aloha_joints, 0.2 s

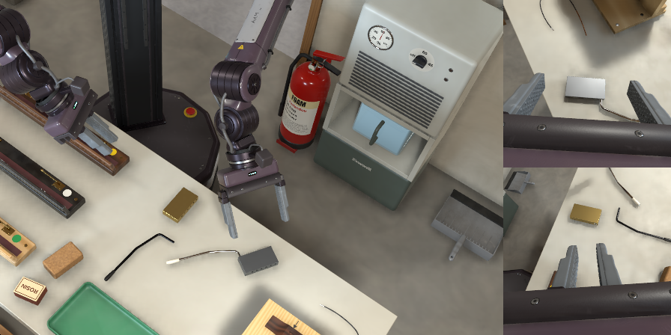R joints -47 119 45 107 -33 24 89, 563 -187 176, 35 58 -74, 85 -53 0, 22. L joints 101 4 -117 52 -49 -13 146, 781 60 115, 71 6 -71, 8 -100 0, 100. Torso joints 696. Camera 1333 -270 1208, -51 27 -82, 32 94 11
[1.762, 0.076, -2.047, 0.914, -0.861, -0.227, 2.548, 0.91, -0.822, 2.082, 0.778, 1.871, -0.577, 0.422, 1.545, 0.20, 0.696]

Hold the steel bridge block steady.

[1.773, 0.077, -2.042, 0.916, -0.871, -0.221, 2.547, 0.91, -0.812, 2.085, 0.783, 1.867, -0.587, 0.431, 1.549, 0.20, 0.668]
